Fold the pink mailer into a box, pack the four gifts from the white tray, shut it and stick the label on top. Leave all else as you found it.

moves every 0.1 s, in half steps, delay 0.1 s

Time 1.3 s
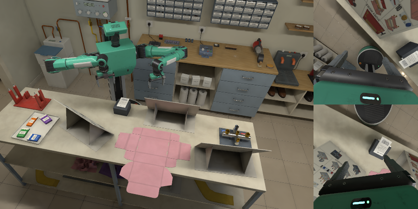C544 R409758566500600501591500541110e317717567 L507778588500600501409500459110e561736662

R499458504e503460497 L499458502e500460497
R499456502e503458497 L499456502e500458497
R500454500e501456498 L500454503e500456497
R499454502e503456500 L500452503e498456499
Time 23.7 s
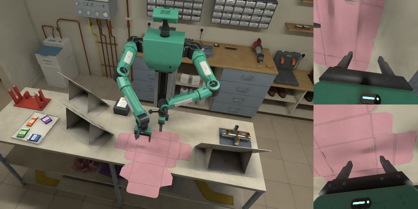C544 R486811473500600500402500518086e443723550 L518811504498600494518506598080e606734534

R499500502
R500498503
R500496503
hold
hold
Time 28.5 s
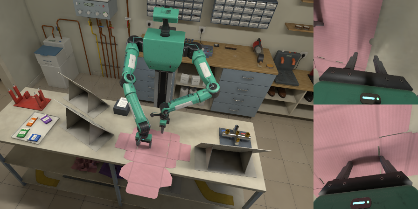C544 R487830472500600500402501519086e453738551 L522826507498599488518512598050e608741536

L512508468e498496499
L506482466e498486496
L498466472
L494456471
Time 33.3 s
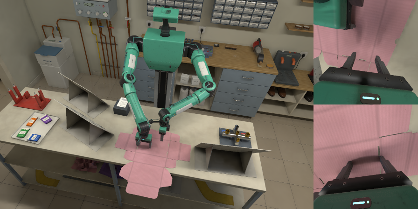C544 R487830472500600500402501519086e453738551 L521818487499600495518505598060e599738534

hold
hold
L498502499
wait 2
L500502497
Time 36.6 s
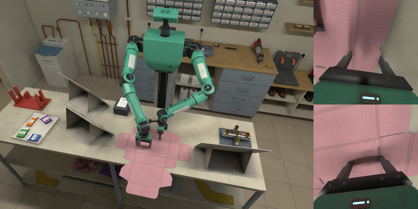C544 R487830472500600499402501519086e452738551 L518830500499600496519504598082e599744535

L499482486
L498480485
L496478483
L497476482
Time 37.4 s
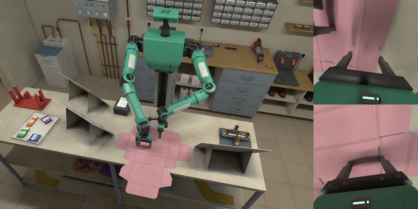C544 R487830472500600499402501519086e452738551 L517821496499600496519504598082e599739534

hold
hold
hold
L507498519492500501468
L516500546487500502500e544492507
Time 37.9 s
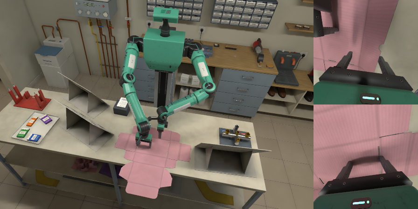C544 R487830472500600499402501519086e452738551 L517820496499600495519505598081e601739534

L521514552489500504500e543498508
L520530541493500502500
L514544523
L507548504
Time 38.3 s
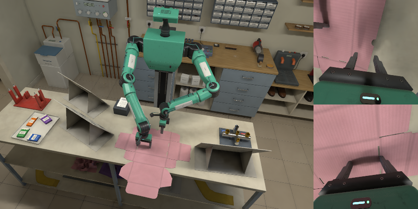C544 R487830472500600499402501519086e452738551 L521824506498599488519512597050e607741536

L510530482500500500500
L511506467
L505482467
L498464475
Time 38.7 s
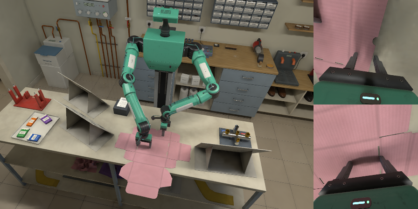C544 R487830472500600499402501519086e452738551 L524829502498599488519512597050e608742536

L494452468
L493450457
L489454445
L487462436e472478489
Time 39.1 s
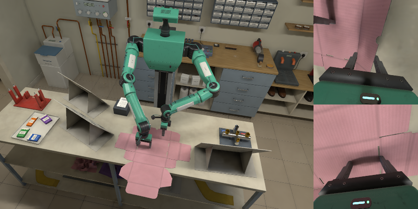C544 R487830472500600499402501519086e452738551 L523819496498599489519511598051e606737535

L487478430e464484490
L487490430
L484504436
L486516443
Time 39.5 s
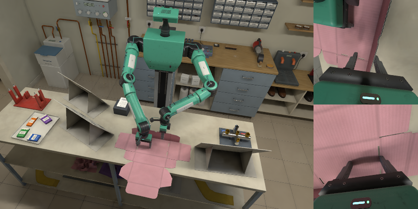C544 R487830472500600499402501519086e452738551 L520814482498599489519511598050e598736533

L488526450
L490534457
L492540467
L494542473
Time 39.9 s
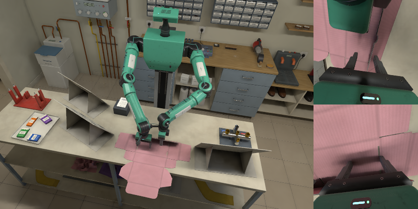C544 R487830472500600499402501519086e452738551 L518819472498599489519511598050e589740533

L496548480
L496558480
L498560485
R502538515506498500500 L499564489
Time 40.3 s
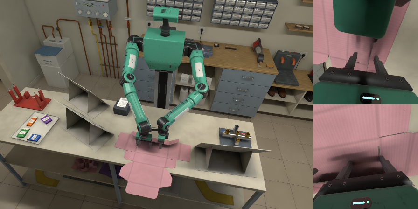C544 R487830472500600498402501519086e453738551 L518822470498600491519509598052e584742533

hold
L499554492
hold
hold
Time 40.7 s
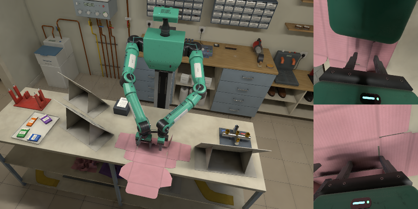C544 R487830472500600498402501519086e453738551 L517826468498600491519509598051e583744533

hold
hold
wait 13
L500536500
L500516503e510498498
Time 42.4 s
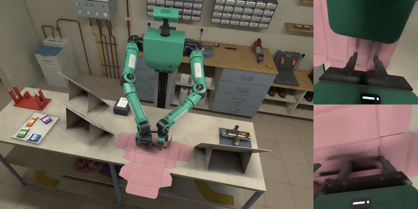C544 R487830472500600498402501519086e453738551 L517825468498600490519510598050e583744533

L502492510
L505468525
L509450545497500500510
L513458562500500500500
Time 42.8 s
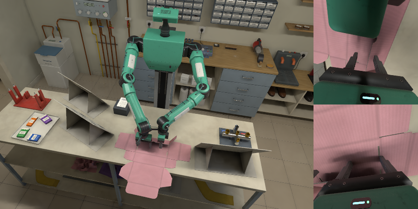C544 R487830472500600499402501519086e452737551 L518819473498599489519511598051e592738532

L515480571504500498500
L513514573515500498500e530500505
L512536566522500496500
L507530541517500496500
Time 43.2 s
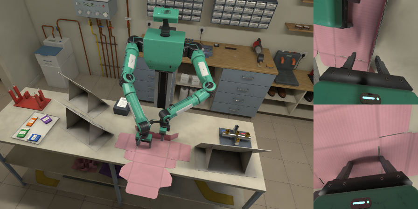C544 R487830472500600499402501519086e452738551 L521820488499600497519503598060e599738533

hold
hold
hold
hold
R501516514 L499514502500500500480
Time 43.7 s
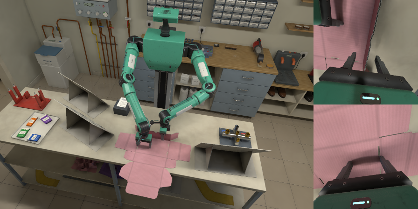C544 R487830472500600499402501519086e452737551 L522821490500600500519500598060e599739534

R499490513503498500494 L500526503500500500460
R493446502e486458495 L500522503500500500460
R485402490498500499500 L500504506500500500474
R483396480491502489500
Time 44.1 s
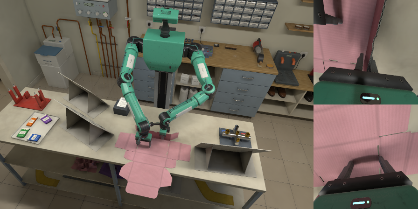C544 R487826473501600501402500518080e448733550 L522825489500600501519499598005e599741534

R485420474486502477500
R489452470475502459500
R497476470465504446500 L499502502
R497486473460504439500 L503500508
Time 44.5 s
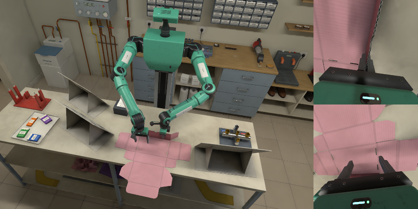C544 R484809467517598489404519518080e434723551 L522824490500600500519500598003e599740534

R500486473459504438500 L510496519499498502500
R501488474459506438500 L519494536500494503500
R501492474460506439500 L528492553502492504500
R497506473465504446500 L533490569502492504500
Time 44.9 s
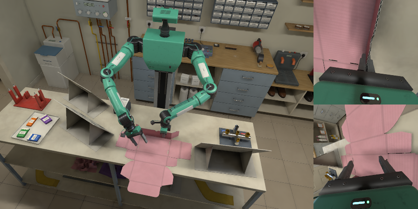C544 R484805460561569461427568508080e412743564 L524824495499600500516500599003e607740536

R492524472470504455500 L537486580502490507500e565494517
R496552478481504473500 L539486592502488507500e569492521
R502570486492502488500 L538484600502488507500
R505550494 L534484607502486507500
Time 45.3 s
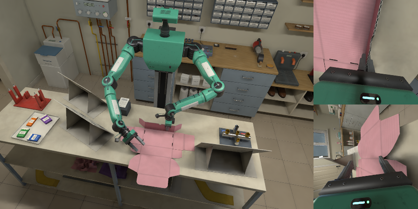C544 R483810454575544450447585497080e417760568 L531821510495600500510501600003e618739539

R503520503 L528484607502486507500
L521486603503488508500
L512486596503490508500e537504522
L508488582501492508500e530502518
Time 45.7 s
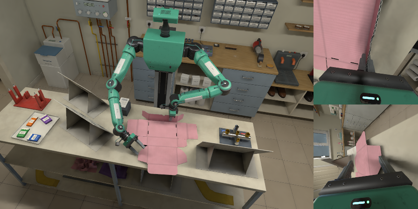C544 R483817453575542450449586496080e423764568 L537818535491600500498500600003e632739547

L507490565500494506500
L505494546502496504500
R505498504 L501496530502496501500
R523498504 L500498516
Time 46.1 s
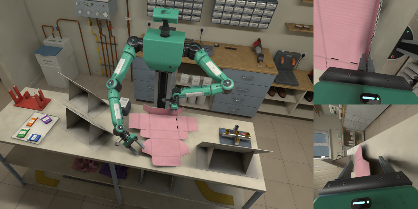C544 R484817453575542450449586496080e423764568 L538816547487599499494500600003e636740549

R541498504
R551498505 L500500503500500503500
R553496506
R553496506
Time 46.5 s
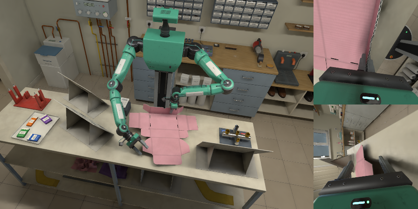C544 R491817453575542450449586496080e425765567 L538816548487599499493500600003e636741549

R544496504 L499500502500500500500
R524498503 L496510502501500496500
R507498504 L495520503499500492500
L493526502499502489500
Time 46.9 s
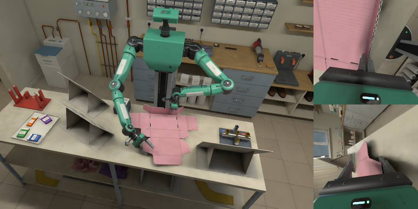C544 R500817454575543450449586496080e429765566 L538817548488599500493499600003e635741548

L494526500501502487500
L495524503501500487500
L496524502499500489540
L497516503501502493540
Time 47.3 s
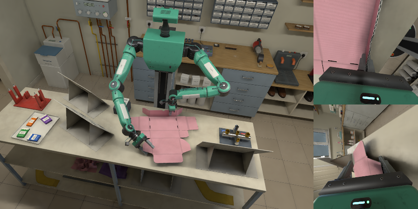C544 R500817454575543450449586496080e428765566 L537823548498600500492500600003e627745545

R500496503 L499504502500502497540
L500498503500500500534
hold
hold
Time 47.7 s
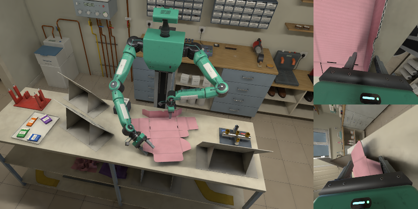C544 R500817454575542450449586496080e428765566 L537825548500600500493500600060e626745545

L500500497500500500540
L501510477500500500540
L501522459500500500529
R500498503 L502526462
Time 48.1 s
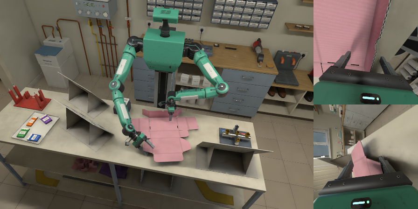C544 R500817454575542450449586496080e428765566 L537826545500600501493499600109e626746545

L501522472
L501518487
L500518497e490502496
L500520500e491504498
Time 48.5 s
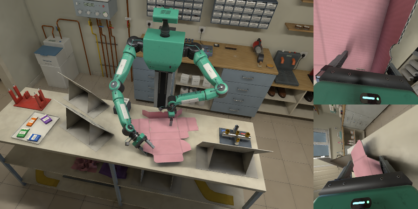C544 R500817454575542450449586496080e429765566 L537830540500600500493500600109e625746545

L500522500
L502522501
hold
hold
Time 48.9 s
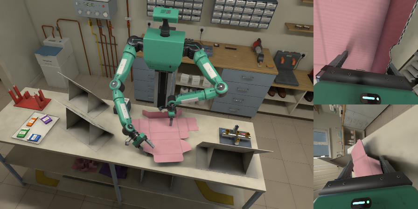C544 R500817454575542450449586496080e429765566 L537831540500600498493502600109e625746545

hold
R505486507483492501500
R508474515466482502500
R508472518460478503500
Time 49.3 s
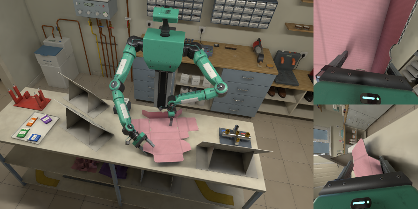C544 R501815455577539449449585486080e429766567 L537831540500600498492502600109e625746544

R508468521462476504486
R510456538467466508500
R509446556471456515490
R505440568470452516500 L500522503
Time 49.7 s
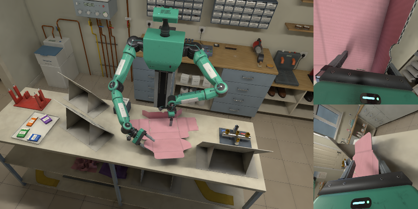C544 R502807462586529459452575454060e426770570 L537831540500600498492502600110e625746544

R502446576470452513495
R503460579475456502500
R504472578478458492500
R508482579481460486500
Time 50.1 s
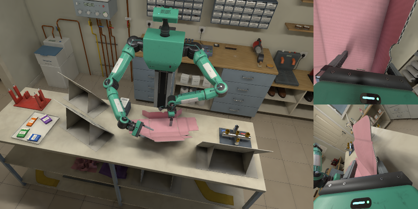C544 R501796479595527484471557423057e415768574 L537831539500600498492502600110e625746544

R511488579482460484500 L500522503504502501500
R506502566479462487500
R502516552474466488500
R500524545471470488500
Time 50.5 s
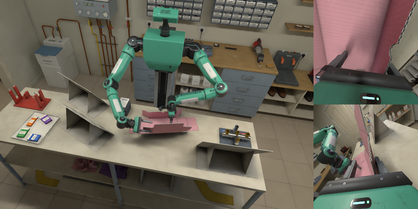C544 R501795493598517505498543410056e416772577 L537831539500600498492502600109e625746544

R497526543471474488497
R496530539470476495500
R498530533469480502500
R496530529469484505500
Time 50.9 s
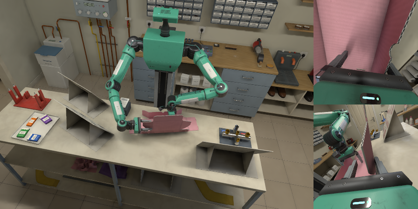C544 R500800500597514518514523404053e418775578 L537831539500600498492502600109e625746544

R496530529468486506497
R498536527464490511500
R503540524466496515489
R507530514477506517500
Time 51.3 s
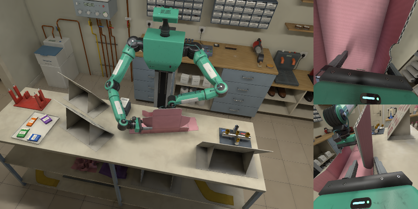C544 R500809506594527520521496402040e415777581 L537831539500600498492502600110e625746544

R507516501494516516474
R506506490506518511500
R506500484512518505481
R503498487509512502500
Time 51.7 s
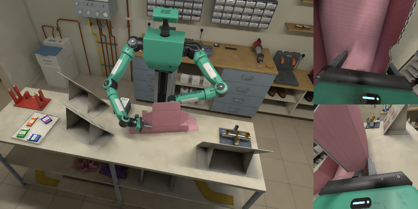C544 R501811505594534508510498400003e411777584 L537831540500600498492502600109e625746544

hold
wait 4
R504504501
R504510501
hold
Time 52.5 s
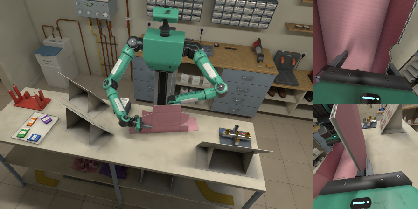C544 R501811504594534507508499400003e411777584 L537831540500600498492502600109e625746544

hold
R503510500506500500500 L503476508504502501461
R504510498507500501500 L511430512
L530400518
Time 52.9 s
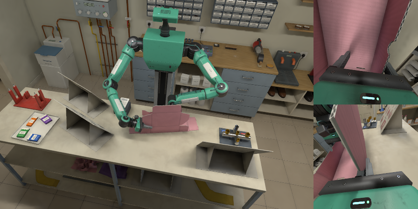C544 R501811503594534508508501400003e412777583 L538824540500600500493500600073e627743545

L549404532500500500471
L551432558493500499500e551460521
L545462582486498498500
L535488597481498497500
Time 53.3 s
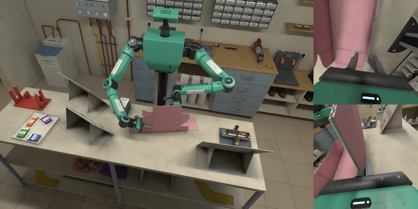C544 R502811504594534508508501400003e412777583 L547810549500600496493504600044e636736548

L525510599479498497500
L518542577480498499500
L515568547486498498500
L512578516e495542512
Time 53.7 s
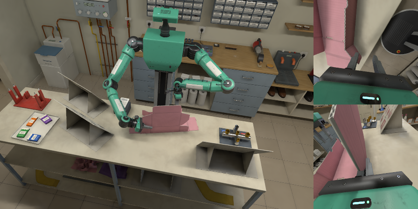C544 R502811504594534508508501400003e412777583 L552817568502598480491520598044e638745552

L512572492
L527544476
L543516466499500502506
L542500455499500504500
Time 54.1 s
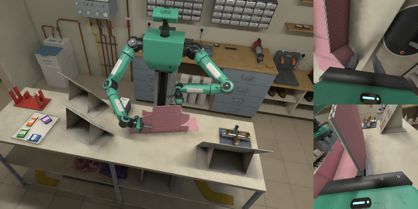C544 R502811504594534508508501400003e412777583 L557827563502598479491521597050e643746557

L528498450499500507506
L508500446499500513500
L492500445501500517500
L477496451511500512500e496478489
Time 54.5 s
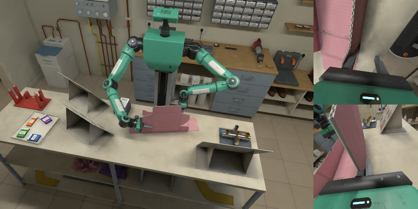C544 R502811504594534508508501400003e412777583 L560827552493598479489520597056e651741562

L462492459520502504500e468480464
L448490465525502498500e444486448
L442490476527502494492
L441492488518502489500
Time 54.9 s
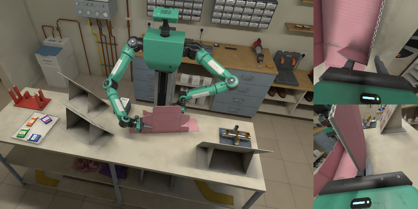C544 R502811504594534508508501400003e412777583 L551826544493600497490502599048e641738552

R502510504502500501500 L445494499506502487483
L457498510501500490500
L468500515500500497490
L483500517500500500490
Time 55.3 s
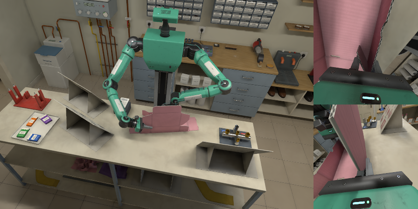C544 R502811504594534508508501400003e412777583 L542826545500600500490500600021e630740545

L488500514500500500479
L495500509
hold
hold
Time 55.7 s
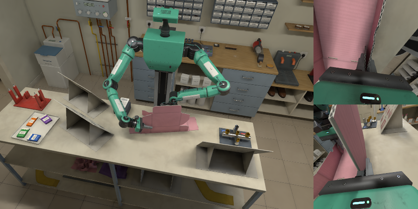C544 R502811504594534508508501400003e412777583 L540825547500600500490500599009e628740544

L499498502500502500521
L499492489
L503482476500500500540
L505468467500500500540
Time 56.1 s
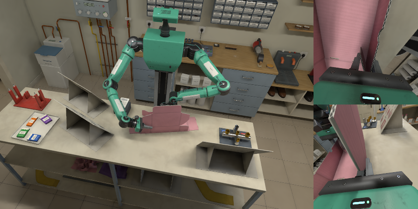C544 R502811504594534508508501400003e412777583 L540824545500600500490500600041e628740544

L504456461500500500520
L503460460e502468494
L503466466
L508450494
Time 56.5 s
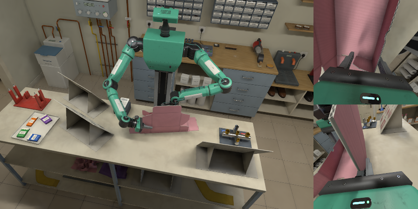C544 R502811504594534507507501400003e412777583 L542816536500600501490499600072e630733544

L515432519499496504482
L548448518502474515500
L574474501509456526500
L559494496507466519500
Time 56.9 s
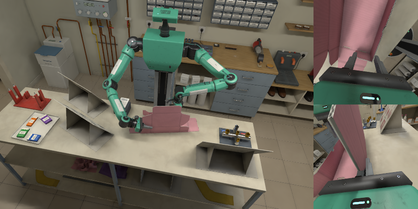C544 R502811504594533508508501400003e412777583 L548806538492600502478497598054e639729548

L523498498
L497500500502498501500
L494500500
hold
